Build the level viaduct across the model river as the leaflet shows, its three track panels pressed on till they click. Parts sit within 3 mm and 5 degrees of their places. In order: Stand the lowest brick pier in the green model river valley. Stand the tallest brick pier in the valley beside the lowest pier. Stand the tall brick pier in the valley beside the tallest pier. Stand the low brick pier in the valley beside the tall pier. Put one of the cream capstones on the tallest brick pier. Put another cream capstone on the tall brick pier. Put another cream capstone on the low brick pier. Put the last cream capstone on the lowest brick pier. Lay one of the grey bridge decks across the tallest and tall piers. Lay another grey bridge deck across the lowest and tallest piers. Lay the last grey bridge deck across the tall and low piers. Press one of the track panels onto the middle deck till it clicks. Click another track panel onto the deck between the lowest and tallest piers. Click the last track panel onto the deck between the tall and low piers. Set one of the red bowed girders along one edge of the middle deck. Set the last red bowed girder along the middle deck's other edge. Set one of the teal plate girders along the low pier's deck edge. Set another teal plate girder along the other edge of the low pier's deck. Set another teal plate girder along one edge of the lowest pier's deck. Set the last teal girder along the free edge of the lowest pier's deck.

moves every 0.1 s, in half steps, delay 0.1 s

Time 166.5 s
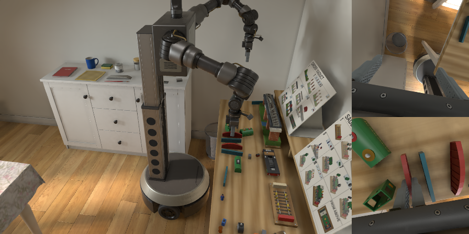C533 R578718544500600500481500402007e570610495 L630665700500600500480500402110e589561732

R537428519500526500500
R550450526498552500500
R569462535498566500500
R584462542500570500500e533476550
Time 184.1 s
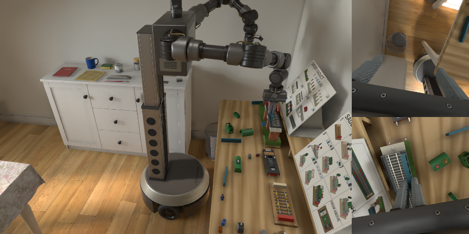C533 R627687543500600500402500520007e581593511 L630665700500600500480500402110e590560732

hold
hold
hold
hold
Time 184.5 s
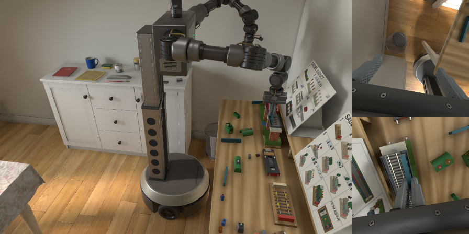C533 R627688543500600500402500519007e581594511 L630665700500600500480500402110e590560732

hold
R500504500
R500510500500500502500
R500518500
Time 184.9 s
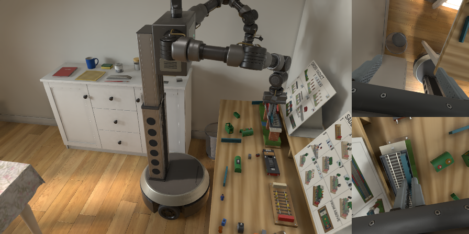C533 R627689543500600500402500519007e581595511 L630665700500600500480500402110e590560732

R500522500
R500516500
R500508500
hold
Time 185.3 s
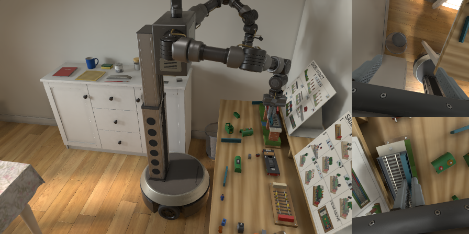C533 R627692543499600500402499519007e582597512 L630665700500600500480500402110e590560732

R500502498
hold
hold
R500502500500500500511
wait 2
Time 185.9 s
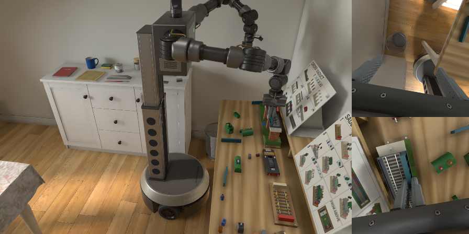C533 R627692543500600500402500519007e582597512 L630665700500600500480500402110e590560732

hold
R500498500
hold
hold
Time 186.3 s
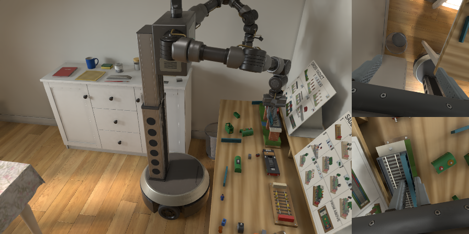C533 R627693543500600500402500519018e582597512 L630665700500600500480500402110e590560732

hold
R500484498
R494466493
R473458471500502498500
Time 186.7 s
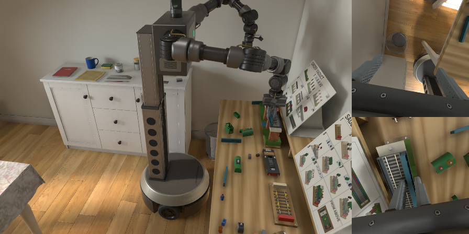C533 R627691543500600500402500519018e582597512 L630665700500600500480500402110e590560732

R448466447
R430488429500502500500
R424510420500502502500
R424526418500504502500e440510417
